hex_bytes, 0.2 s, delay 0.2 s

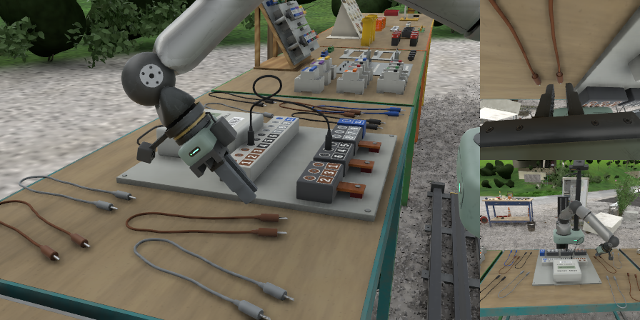R 8 318 713, 63 77 -7, 10 0 99, 18. Base. Camera 1170, 0 35 94, 100 1 0

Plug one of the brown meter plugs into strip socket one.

81D7FF8C07F97E5828D73800800800
